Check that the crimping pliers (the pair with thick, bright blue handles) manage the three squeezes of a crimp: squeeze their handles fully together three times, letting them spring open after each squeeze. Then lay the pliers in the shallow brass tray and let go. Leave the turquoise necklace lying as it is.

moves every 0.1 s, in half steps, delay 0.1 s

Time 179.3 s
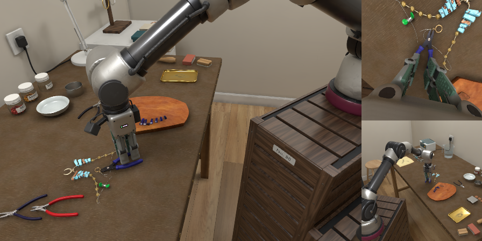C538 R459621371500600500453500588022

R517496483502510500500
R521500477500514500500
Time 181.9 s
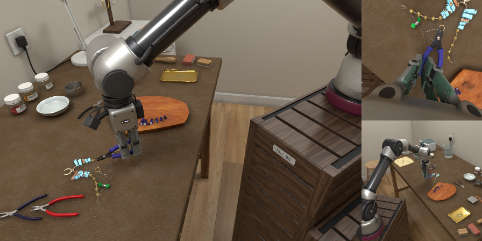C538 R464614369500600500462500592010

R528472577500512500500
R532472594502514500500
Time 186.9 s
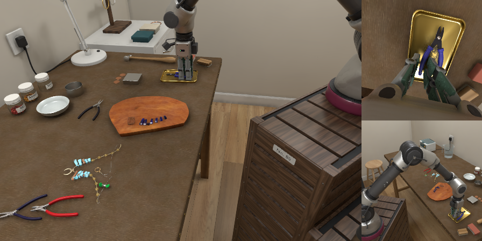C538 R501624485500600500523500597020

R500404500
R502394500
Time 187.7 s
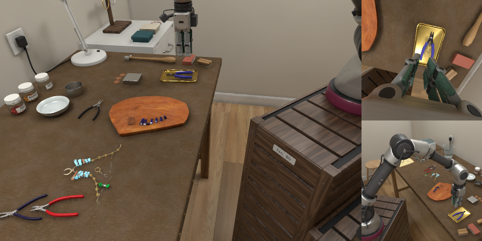C538 R500599485500600500523500597020

hold
hold
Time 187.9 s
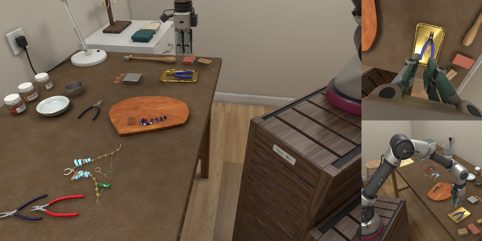C538 R500599485500600500523500597020

hold
hold
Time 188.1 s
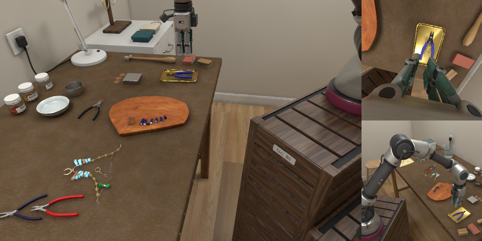C538 R500599485500600500523500597020

hold
hold
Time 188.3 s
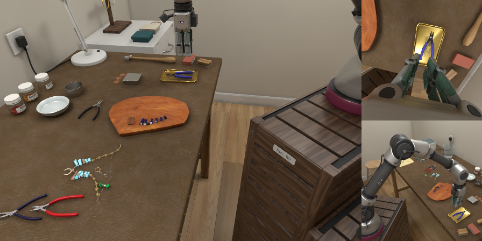C538 R500599485500600500523500597020

hold
hold
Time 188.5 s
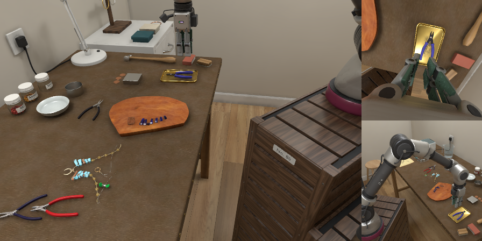C538 R500599485500600500523500597020

done
